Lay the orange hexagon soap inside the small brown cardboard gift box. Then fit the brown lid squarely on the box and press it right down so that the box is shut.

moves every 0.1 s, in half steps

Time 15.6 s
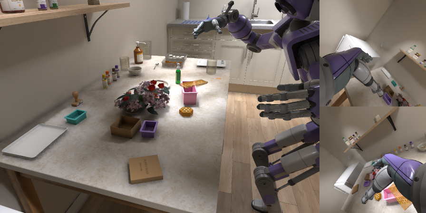C528 R556549529478534409403504525096t515488623i521606624m504606625r487607622e646577594 L565556365430529565569504573096t515512623i521394624m504394625r487393622e643609378

hold
Lm500502500
Li498500500m500519499r500511501
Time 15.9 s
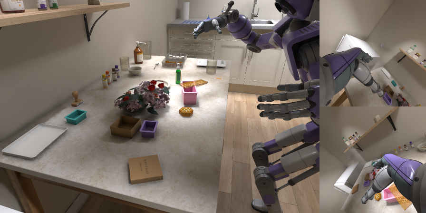C528 R556549529478534409403504525096t515488623i521606624m504606625r487607622e646577594 L565556365430529565569504573096t515512623i521394624m504395625r487393622e643609378

Li496500500m500544485r500542494
Li495500500m502555462r502563467
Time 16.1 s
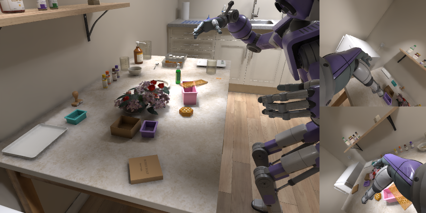C528 R556549529478534409403505525096t515488623i521606624m504606625r487607622e646577594 L565556365430529565569504573086t515512623i518395624m504428617r487423620e643609378

Lm502541456r503551448
Li498500500m502518469r503524456
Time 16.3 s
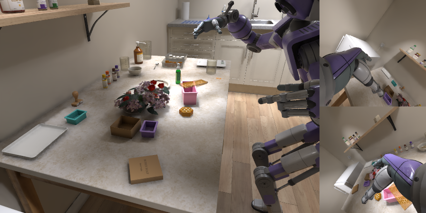C528 R556549529478534409403504525096t515488623i521606624m504606625r487607622e646577594 L565556365430529565569504573072t515512623i516396624m506455585r490460581e643609378

hold
Lm500501494r500500492
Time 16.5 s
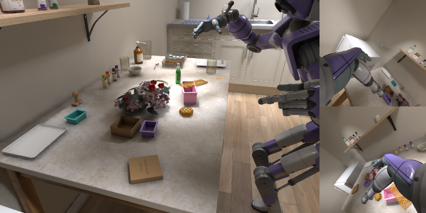C528 R556549529478534409403504525096t515488623i521606624m504606625r487607622e646577594 L565556365430529565569504573071t515512623i516395624m506457579r490461570e643609378

Li500501500m500500495r500499495
L485506510t500496501i500504501
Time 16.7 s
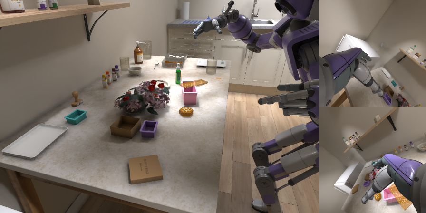C528 R556549529478534409403504525096t515488623i521606624m504606625r487607622e646577594 L564556365430529565569504573071t515512623i516396624m506457575r490460566e643609378

L463514524498502498500t500490503i500510503m500500497r500500497
L439522539495504497500t500498500i499500500m501500500r499500500
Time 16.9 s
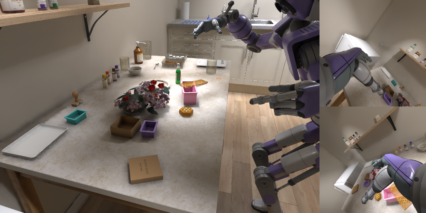C528 R556549529478534409403504525096t515488623i521606624m504606625r487607622e646577594 L560558368431530565569504572063t515506625i516401626m506457573r490460565e642610378

L422530550495504493500t500499500i499500500m500500501r500500501
L416534559495506493500m500500501
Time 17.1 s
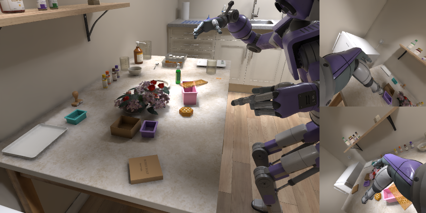C528 R556549529478534409403505525096t515488623i521606624m504606625r487607622e646577594 L551562374433533566571504570064t515507624i515400626m506457574r490460566e640610378

L416536563493506493500t500499500i500498499
L417538567491506491500t500497501i500499500
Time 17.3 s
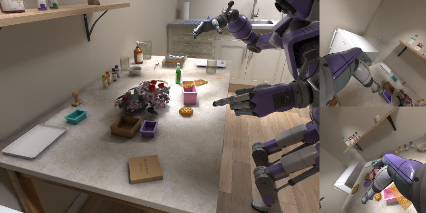C528 R556549529478534409403504525096t515488623i521606624m504606625r487607622e646577594 L542566380435537567573504568063t515507624i515401626m506457574r490460566e637610377

L418538571488508490500t500490502i500506502m500500498r500500498
L424538574488508490500t500497500i500499500m500499500r499500500
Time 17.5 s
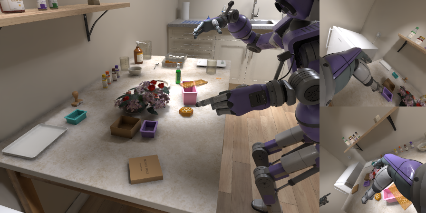C528 R556549529478534409403504525096t515488623i521606624m504606625r487607622e646577594 L533570388439542567575503566056t515502625i515404626m506457574r490460565e633608375

L433540577486508488500t500499499i500501499m500500501
L442542583486508488500t500500499i500500499m500500501r500500501e447484486
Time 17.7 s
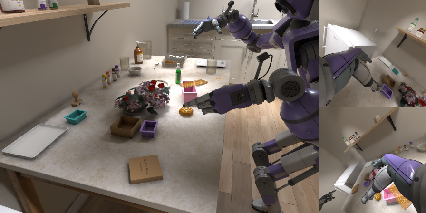C528 R556549529478534409403504525096t515488623i521606624m504606625r487607622e646577594 L526575396444548567577503563057t515502625i515403626m506456575r489460566e628606372

L446542589484508488500i500502499e444484488
L455544594484508488500t500497500i500504500
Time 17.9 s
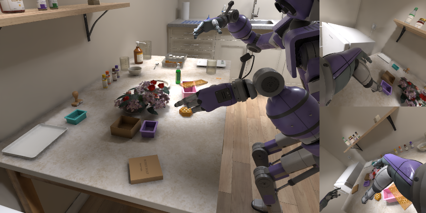C528 R556549529478534409403504525096t515488623i521606624m504606625r487607622e646577594 L521580406448554566580503561055t515501625i515405625m506456575r490460566e622605371

L466546598482510487500t500490501i500509501m500500498r500500499
L478546598482510487500t500479500i501520501m500500497r500500497
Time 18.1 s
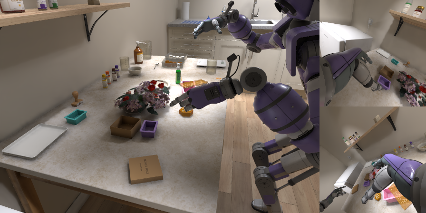C528 R556549529478534409403504525096t515488623i521606624m504606625r487607622e646577594 L518585416453561564582503557047t515495625i515410626m506456573r490460566e616602370

L487546601482508487500t500497500i500503500m500501500r500499500
L495546602482508487500t500489499i501512499m500500499r500500499
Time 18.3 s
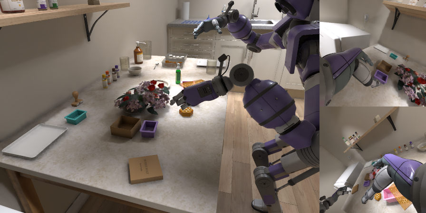C528 R556549529478534409403504525096t515488623i521606624m504606625r487607622e646577594 L517590427458568561583503555037t515489625i515417626m506457573r490460565e609600370

L501546601482508489500t500511499i500490499m500500502r500500502
L507548600484508488500
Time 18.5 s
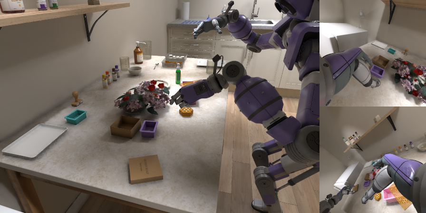C528 R556549529478534409403504525096t515488623i521606624m504606625r487607622e646577594 L517595438462573557585503553039t515490625i516416626m506457573r490460565e601599372

L513550601484508488500
L519552600484508488500
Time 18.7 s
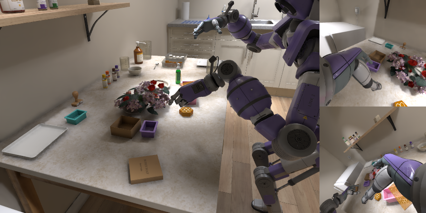C528 R556549529478534409403504525096t515488623i521606624m504606625r487607622e646577594 L519601448467578553586502550049t515497624i515409626m506457574r490460566e594601378

L525554599484508488500
L526556595486506490500
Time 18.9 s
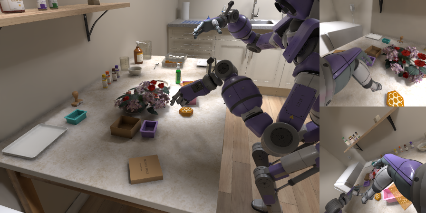C528 R556549529478534409403504525096t515488623i521606624m504606625r487607622e646577594 L521607459472582550588501548050t515498624i515409625m506457574r490460566e589605386

L530558595487506492500
L530558580489506492500
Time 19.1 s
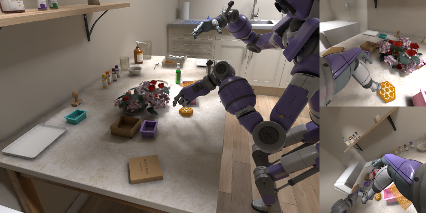C528 R556549529478534409403505525096t515488623i521606624m504606625r487607622e646577594 L524613468475585546589501546050t515498624i515409625m506457574r490460566e586609396

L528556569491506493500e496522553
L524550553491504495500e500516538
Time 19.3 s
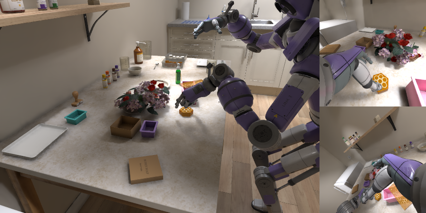C528 R556549529478534409403504525096t515488623i521606624m504606625r487607622e646577594 L527619475478587544589500545050t515498624i515409625m506457574r490460566e586612402

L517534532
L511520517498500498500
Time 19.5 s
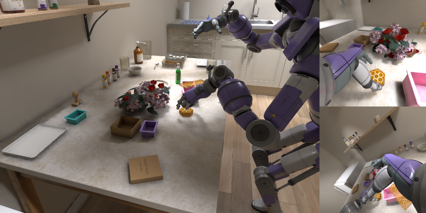C528 R556549529478534409403504525096t515488623i521606624m504606625r487607622e646576594 L529622478478588542590501544050t515498624i515409625m506457574r490460566e586613404

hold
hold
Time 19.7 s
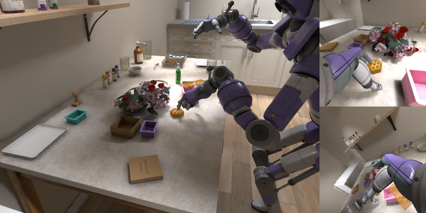C528 R556549529478534409403504525096t515488623i521606624m504606625r487607622e646576594 L529623478479588542589500545050t515498624i515409625m506457574r490460566e586613405

hold
L498500498
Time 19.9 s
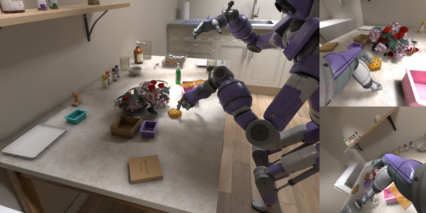C528 R556549529478534409403504525096t515488623i521606624m504606625r487607622e646576594 L529623478479588542590500545050t515498624i515409625m506457574r490460566e586613405

L481498497498502498500
L461496494493504497500t500499500i500501500
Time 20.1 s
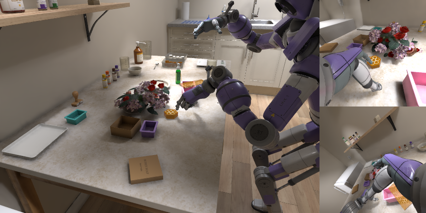C528 R556549529478534409403504525096t515488623i521606624m504606625r487607622e646576594 L526623478480589541590500544050t515498624i515409625m506457574r490460566e586613405

L444498492489506496500
L440504493489506494500t500498500
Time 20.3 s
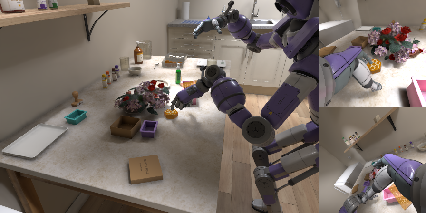C528 R556549529478534409403505525096t515488623i521606624m504606625r487607622e646576594 L520623477483591537591500542049t515497624i515410625m506457574r490460566e582611406

L452516493491504495500
L469526496493502497500
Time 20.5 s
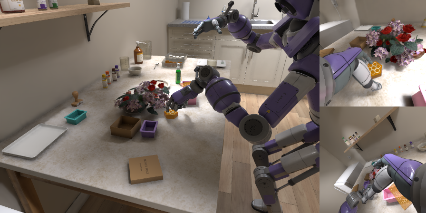C528 R556549529478534409403505525096t515488623i521606624m504606625r487607622e646576594 L516625476485593535591500540048t515496624i515410625m506457574r490460566e580609407

L486530498
L496530499e505502493
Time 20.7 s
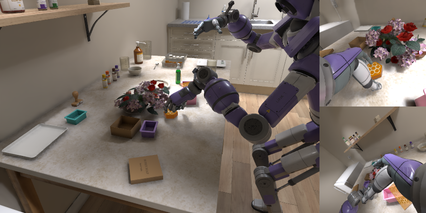C528 R557548529478534409403504525096t515488623i521606624m504606625r487607622e646576594 L514626476484592534591501540049t515496624i516408625m506457574r490460566e580609408

L502532500t499493500i499506500
Lt499488500i498515500
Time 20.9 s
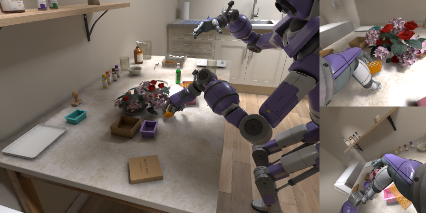C528 R556549529478534409403504525096t515488623i521606624m504606625r487607622e646576594 L514627475482592534591502540047t515493624i517405624m506457574r490460566e580609407

Lt500497500i498507501
Lt500497501i498509502m500500498r500500498
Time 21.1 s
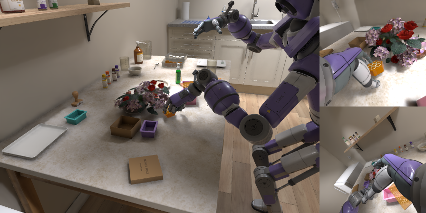C528 R557549529478534409403504525096t515488623i521606624m504606625r487607622e646576594 L514627476482592534591503540042t515489624i517407625m506457574r490460566e580609407

Lt501499500m500500497r500500497
Lt500493500i499515501m500500497r500500497
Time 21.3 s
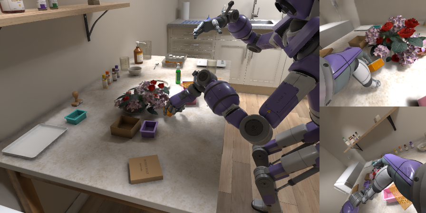C528 R556549529478534409403505525096t515488623i521606624m504606625r487607622e646577594 L514629475483593534591502541039t515487625i516409626m506457572r490460564e580609407

Lm500500497r500500497
Lt500496500m500500497
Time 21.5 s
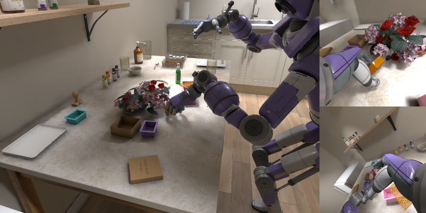C528 R556549529478534409403505525096t515488623i521606624m504606625r487607622e646577594 L515630476485593534591500540030t515483624i515419626m506457570r490460562e581610407

Lt500495499i500506499r500499498
Lt500494499i500506499
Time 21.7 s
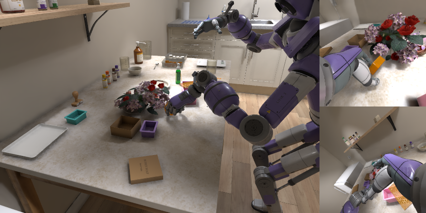C528 R556549529478534409403504525096t515488623i521606624m504606625r487607622e646576594 L515630476485593534591500540026t515480624i515422625m506457568r490459561e581610407

Lt500493499i500507499
Lt500504501i500500501m500500506r500501505
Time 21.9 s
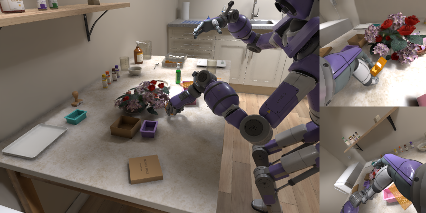C528 R556549529478534409403504525096t515488623i521606624m504606625r487607622e646576594 L515630476485593534591500540021t515477623i515425625m506457568r490459561e581610407

hold
hold
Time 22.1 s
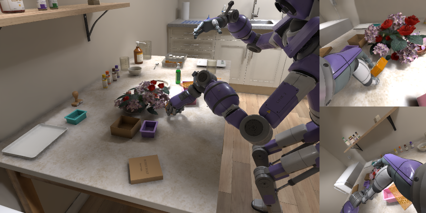C528 R556549529478534409403504525096t515488623i521606624m504606625r487607622e646576594 L515630476485593534591500540027t515482625i515423626m506457574r490460565e581610407

Lt500506500i500496500
Lt500510500i499491500
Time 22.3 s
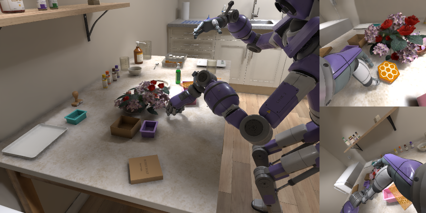C528 R556549529478534409403504525096t515488623i521606624m504606625r487607622e646576594 L515630476485593534591500540031t515485625i515421626m506457574r490460566e581610407

Lt500515500i499486500
Li500488500
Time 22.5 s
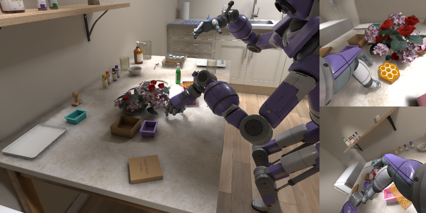C528 R556549529478534409403504525096t515488623i521606624m504606625r487607622e646576594 L515630476485593534591500540045t515494625i514411626m506457574r490460566e581610407

hold
hold
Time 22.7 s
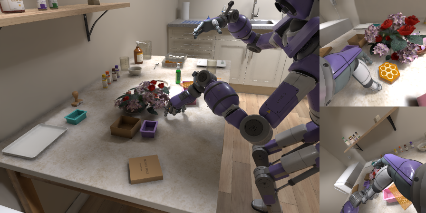C528 R556549529478534409403504525096t515488623i521606624m504606625r487607622e646576594 L515630476485593534591500540051t515498625i515407626m506457574r490460566e581610407

L500490500
L500474500
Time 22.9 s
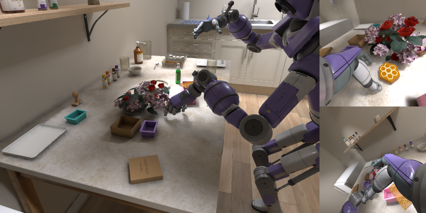C528 R556549529478534409403504525096t515488623i521606624m504606625r487607622e646576594 L515628476485593534591500540052t515499625i515407626m506457574r490460566e580609407

L500466500
L500472500
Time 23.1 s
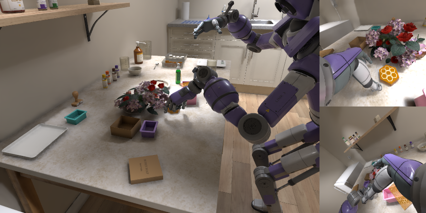C528 R556549529478534409403504525096t515488623i521606624m504606625r487607622e646576594 L515625476485593534591500540052t515499625i515407626m506457574r490460566e579609407

L500482500
hold
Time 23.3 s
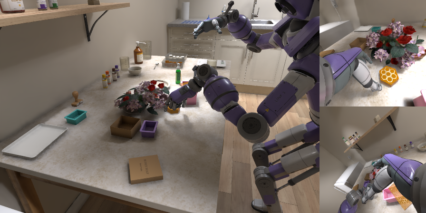C528 R556549529478534409403504525096t515488623i521606624m504606625r487607622e646576594 L515623476485593534591500540052t515499625i515407626m506457574r490460566e578608408

hold
L500500500
hold
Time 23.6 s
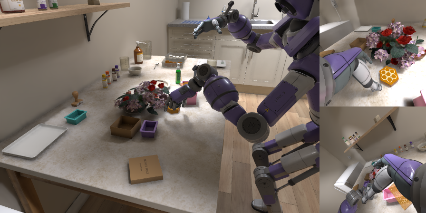C528 R556549529478534409403504525096t515488623i521606624m504606625r487607622e646576594 L515623476485593534591500540052t515499625i515407626m506457574r490460566e578608408

L499498508500496500500i500498500
L499496522500488500500t500495500i500503500m500500499r500500499
